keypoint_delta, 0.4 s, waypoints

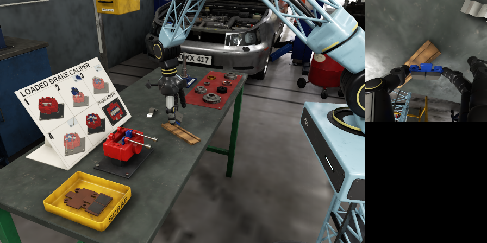R -25 554 1064, 11 99 -2, 11 1 99, 69, tips 0 -48 176, 30 98 175, 0 45 178, -30 98 175. Base. Camera 620, 1 48 87, 100 -2 0

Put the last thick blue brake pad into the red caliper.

R545491503472499512418499480t500525495i500496502m500463490r500497501 B500500500
